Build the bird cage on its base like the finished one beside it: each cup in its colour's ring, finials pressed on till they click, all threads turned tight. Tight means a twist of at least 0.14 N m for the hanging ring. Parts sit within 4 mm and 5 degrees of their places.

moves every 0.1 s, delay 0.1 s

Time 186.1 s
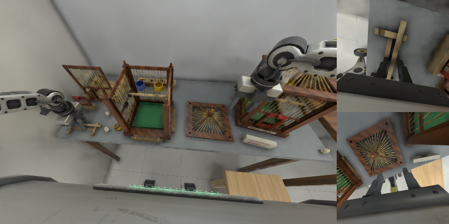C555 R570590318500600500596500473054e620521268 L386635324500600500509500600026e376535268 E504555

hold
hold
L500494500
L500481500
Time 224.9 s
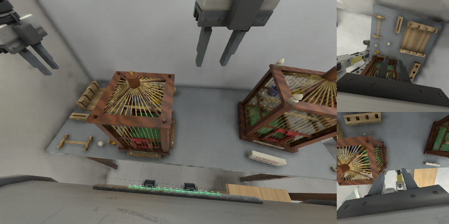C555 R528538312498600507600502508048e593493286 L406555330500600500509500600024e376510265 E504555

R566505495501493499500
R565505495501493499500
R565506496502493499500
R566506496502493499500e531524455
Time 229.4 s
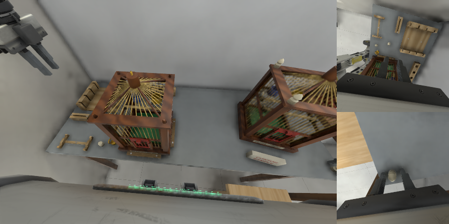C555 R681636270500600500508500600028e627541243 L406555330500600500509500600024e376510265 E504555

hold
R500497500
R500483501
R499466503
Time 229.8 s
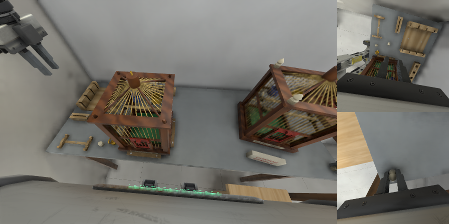C555 R681635270500600500508500600019e627540243 L406555330500600500509500600024e376510265 E504555

R497451510500500502500
R496443517500499503500
R494441521500499503500
R492442524500499504500
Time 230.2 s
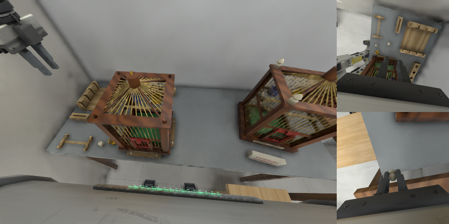C555 R679613276498600501508500600019e629531234 L406555330500600500509500600024e376510265 E504555

R490444528500499504500
R487445530501500503500
R484446531502500502500
R480447531502501501500
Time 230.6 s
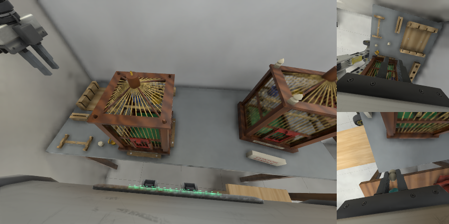C555 R675588287493600502507498600019e629528233 L406555330500600500509500600024e376510265 E504555

R475450531503502500500
R470453530504503498500
R462457526504504497500
R455462522504505497500
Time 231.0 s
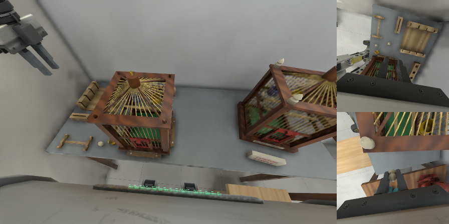C555 R663567300496600507511493599019e629525235 L406555330500600500509500600024e376510265 E504555

R448470516505504498500
R443477511504503500500
R439484506503501502500
R436489502502499505500
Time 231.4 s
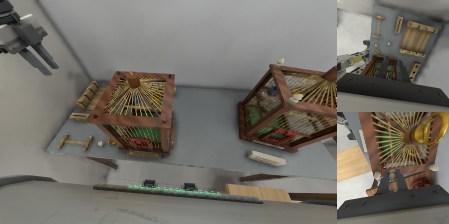C555 R640554307500599514516486598019e629525233 L406555330500600500509500600024e376510265 E504555

R434493498501496508500
R433495495500495509500
R433497494499494510500
R433499493498494510500
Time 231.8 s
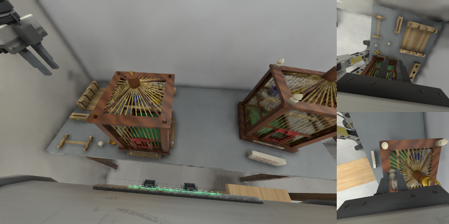C555 R612551306490598516512486598019e629525231 L406555330500600500509500600024e376510265 E504555

R433499492498494510500
R433499491498494509500e499493513 Le501500500
R434499490498494507500e498489518
R432498490497495506500
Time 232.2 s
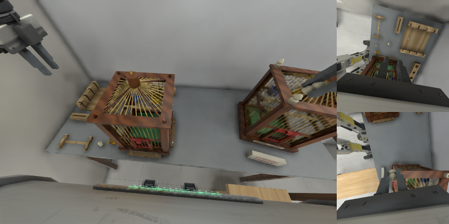C555 R584550302478597512506489599019e629523236 L406555330500600500509500600024e376510265 E504555

R433498490497497504500
R435497491497498502500
R435496491497498500500e483477548
R436497492497499498500e475470552
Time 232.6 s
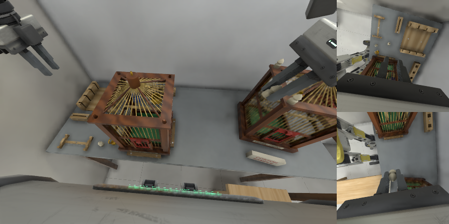C555 R556549298474596507501493600019e627517250 L406555330500600500509500600024e376510265 E504555

R436497492497501497500
R436496492497502496500
R437497492497502494500
R437499492497503492500e434466548
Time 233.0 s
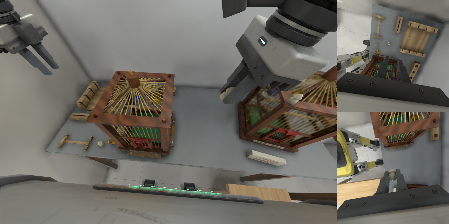C555 R529547294481598504502496600019e612504273 L406555330500600500509500600024e376510265 E504555

R438504492497503491500e427469540
R441508493498504491500e425477531
R452517494498504492500e436489522
R465525496498503494500
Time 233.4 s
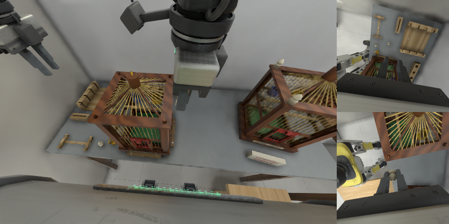C555 R504550291496600501507499600019e581491291 L406555330500600500509500600024e376510265 E504555

R481527498
R493524500500500500500
R499517500
R500510500
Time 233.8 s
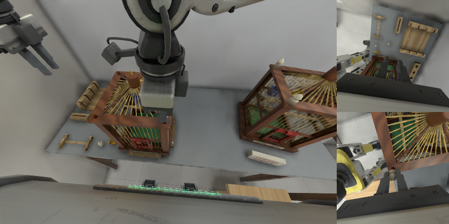C555 R497560290500600500509500600019e567492296 L406555330500600500509500600024e376510265 E504555

R500505500
R500503500
hold
hold
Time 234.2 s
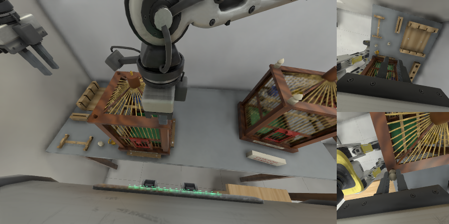C555 R496562290500600500509500600019e567494297 L406555330500600500509500600024e376510265 E504555

hold
R500504500
R500508500499500499500
R500510500
R500510501500500500500
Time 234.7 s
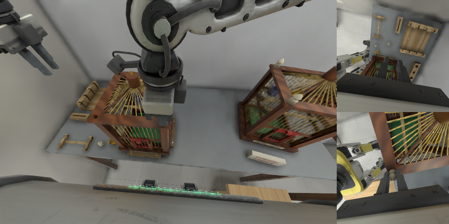C555 R496565290501600499509501600019e567495297 L406555330500600500509500600024e376510265 E504555

R500511500
R500511500
R501514499
R501518499
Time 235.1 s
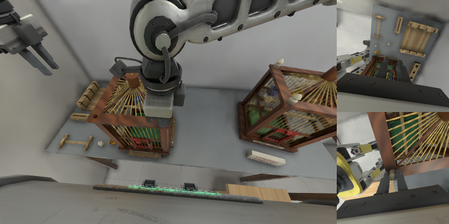C555 R496567291500600500509500600019e566496299 L406555330500600500509500600024e376510265 E504555

R501517500
R501513500
R502507500
R502501500
